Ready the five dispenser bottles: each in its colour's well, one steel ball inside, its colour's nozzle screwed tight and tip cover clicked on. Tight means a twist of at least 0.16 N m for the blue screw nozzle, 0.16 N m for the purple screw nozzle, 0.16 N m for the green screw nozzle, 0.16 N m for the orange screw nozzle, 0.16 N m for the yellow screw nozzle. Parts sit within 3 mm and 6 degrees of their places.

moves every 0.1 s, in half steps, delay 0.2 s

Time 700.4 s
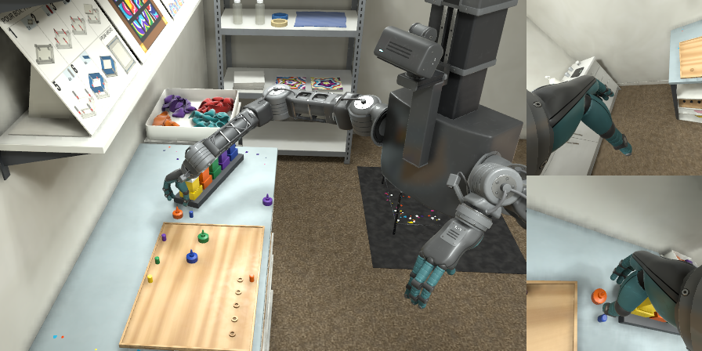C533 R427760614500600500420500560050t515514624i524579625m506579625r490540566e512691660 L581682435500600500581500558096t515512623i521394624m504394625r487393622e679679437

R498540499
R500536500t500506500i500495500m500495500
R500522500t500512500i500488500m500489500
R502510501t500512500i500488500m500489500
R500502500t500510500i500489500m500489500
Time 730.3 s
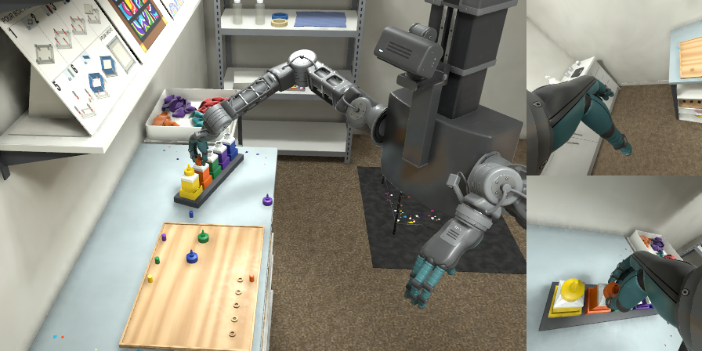C533 R442745654499600496440503580026t514526624i525566625m507568625r490543556e533670681 L581682435500600500581500558096t515512623i521394624m504394625r487393622e679679437

R503502499499538497500t507520494
R503502499500540500500
R503502499500538500500
R502502501499528497500
R502502501499520497500t510520494i497491497
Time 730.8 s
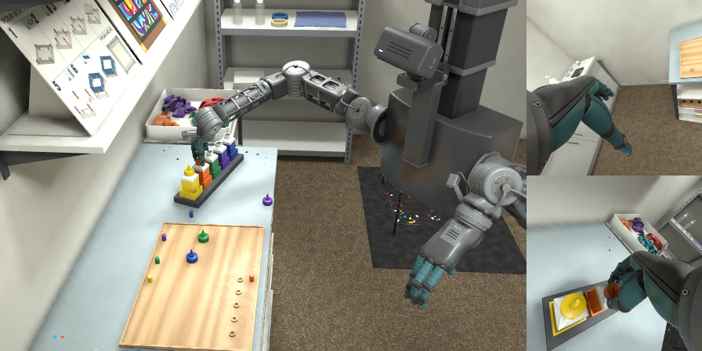C533 R442745654499600496470504595026t511526624i525565625m507568625r490543556e527678678 L581682435500600500581500558096t515512623i521394624m504394625r487393622e679679437

R502502501501516498500
R502502501501514498500
R501502498498514499500t512520494
R502502501498514499500
R502502501500514500500
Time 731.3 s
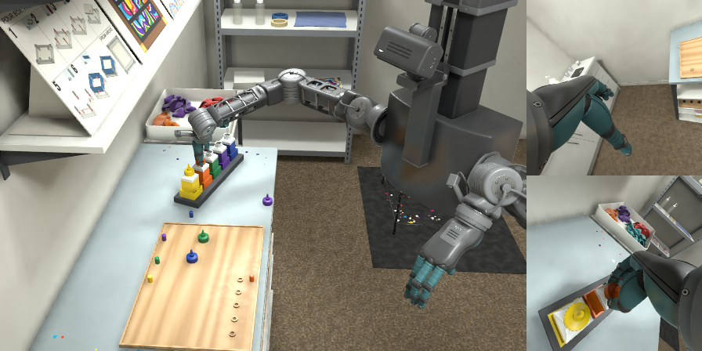C533 R442745654499600496488504599026t510526624i525565625m507568625r490543556e524683675 L581682435500600500581500558096t515512623i521394624m504394625r487393622e679679437

R503502499500514500500
R503502499498514499500t513521494
R502500501500500500500
hold
hold
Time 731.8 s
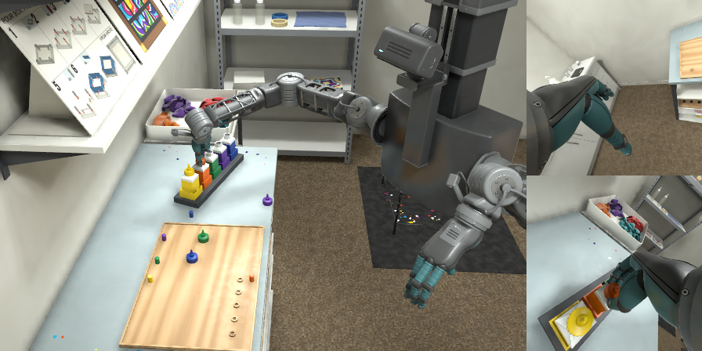C533 R442745654499600496499504600026t511526624i525565625m507568625r490543556e523686674 L581682435500600500581500558096t515512623i521394624m504394625r487393622e679679437

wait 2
Rt512519495m498489496
R500500500t505509498i499496499m499495498
R500498500t500499500i500501500m501500500
R500492500t500498500i500503500m501503500
R500470500t500496500i500505500m501505500
R501446498500498500500t501489500i500513500m500511500r500499503
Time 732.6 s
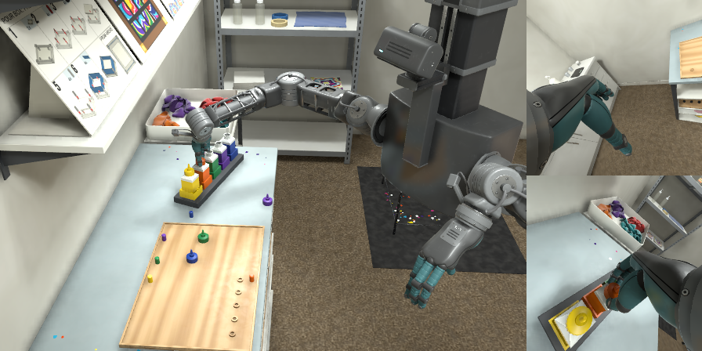C533 R442745654499600496496504600029t512524624i525566625m507569626r490543556e523685674 L581682435500600500581500558096t515512623i521394624m504394625r487393622e679679437

R502428486500490500500t502490500i499512500m499509500r500499505
R504424471500478500500t502494500i499507500r500499506
R505446458502470501500r500499506
R505472452502466501500t501501500r500499505
R505494448502464501500
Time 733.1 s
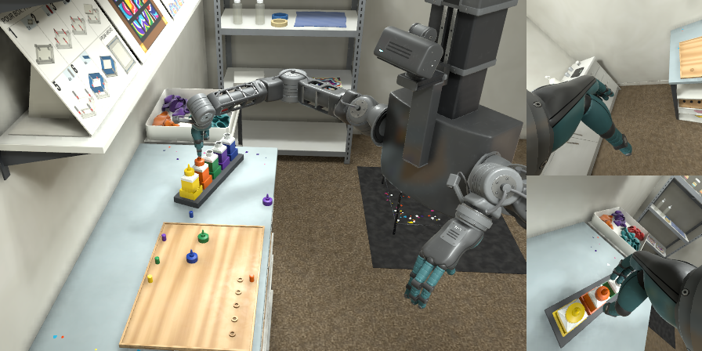C533 R443729650499600496486504599051t514514624i524579625m506580626r490541561e524682675 L581682435500600500581500558096t515512623i521394624m504394625r487393622e679679437

R504498450502462501500m500499500
R504500450500462500500r500500501
R504500450500462500500
R504502450500462500500
R506502450501462503500
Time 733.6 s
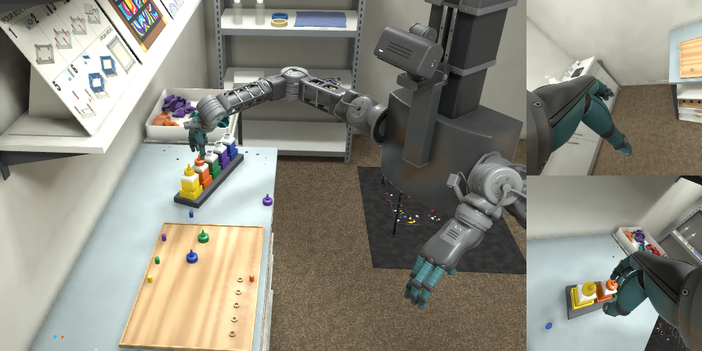C533 R444727637499600497454502589050t515515624i524579625m506579626r490541566e525681676 L581682435500600500581500558096t515512623i521394624m504394625r487393622e679679437

R506506450501464503500
R506510450500464500500
R504516450500462500500
R504518450500462500500
R506524450500462500500
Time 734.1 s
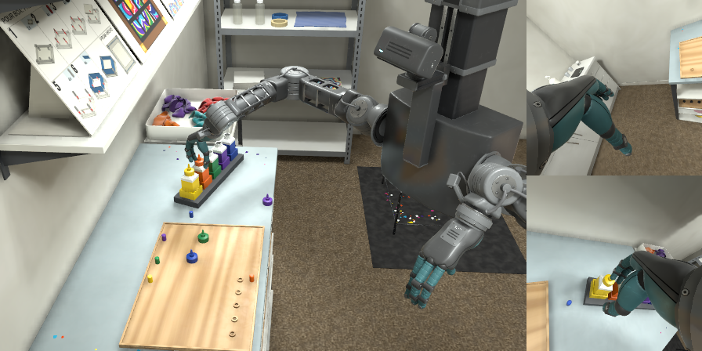C533 R446729624499600498427501569050t515515624i524579625m506579626r490541566e525680676 L581682435500600500581500558096t515512623i521394624m504394625r487393622e679679437

R504526450500462500500
R504528450502464501500
R505528448502464501500
R507528448500462500500
R505528452500462500500
